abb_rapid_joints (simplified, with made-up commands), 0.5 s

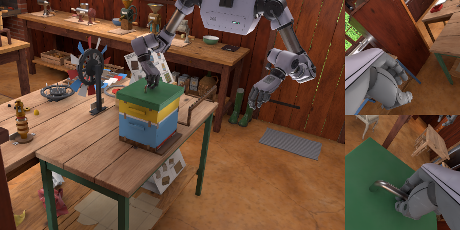R joints -12 30 128 60 -91 -59, 333 -268 311, 7 -7 -100, 13 99 -6, 0, tips 15 38 124, 21 55 125, 5 51 123, -12 42 57, -28 40 52. L joints -7 37 132 43 -74 -1, 431 300 406, 9 -6 -99, -87 48 -10, 24, tips 15 -27 124, 22 -67 125, 5 -66 125, -11 -40 66, -27 -38 60. Torso joints 788. Base. Camera 1705 513 962, -81 -38 -46, -46 88 8
T_ROB_R: MoveAbsJ [-12.0,30.1,128.4,59.5,-91.0,-59.2], v10, fine, tool0;
T_ROB_R: g_MoveTo 0.0;
T_ROB_R: Set_thumb [15.4,38.2,123.6];
T_ROB_R: Set_index [21.1,54.7,125.3];
T_ROB_R: Set_middle [5.0,50.9,123.0];
T_ROB_R: Set_ring [-11.7,42.5,56.6];
T_ROB_R: Set_little [-27.6,39.6,51.8];
T_ROB_L: MoveAbsJ [-7.0,37.1,132.4,43.4,-73.6,-1.3], v10, fine, tool0;
T_ROB_L: g_MoveTo 24.1;
T_ROB_L: Set_thumb [15.3,-27.4,124.4];
T_ROB_L: Set_index [22.2,-66.7,125.2];
T_ROB_L: Set_middle [5.0,-66.3,125.2];
T_ROB_L: Set_ring [-11.3,-40.1,66.2];
T_ROB_L: Set_little [-27.0,-37.6,59.5];
Set_torso [787.7];
Set_base [0.0,0.0,0.0];

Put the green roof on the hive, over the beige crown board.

T_ROB_R: MoveAbsJ [-11.6,34.6,133.1,63.2,-91.0,-53.4], v80, fine, tool0;
T_ROB_R: g_MoveTo 31.1;
T_ROB_R: Set_thumb [15.4,23.4,124.2];
T_ROB_R: Set_index [22.6,69.4,125.4];
T_ROB_R: Set_middle [5.0,69.2,125.1];
T_ROB_R: Set_ring [-11.6,40.8,64.8];
T_ROB_R: Set_little [-27.1,37.7,59.3];
T_ROB_L: MoveAbsJ [-7.0,37.1,132.5,43.4,-73.6,-1.3], v10, fine, tool0;
T_ROB_L: g_MoveTo 23.9;
T_ROB_L: Set_thumb [15.4,-27.8,124.7];
T_ROB_L: Set_index [22.1,-66.8,125.2];
T_ROB_L: Set_middle [5.0,-66.0,125.2];
T_ROB_L: Set_ring [-11.6,-39.6,66.3];
T_ROB_L: Set_little [-27.3,-37.4,59.2];
Set_base [0.1,-0.1,0.0];
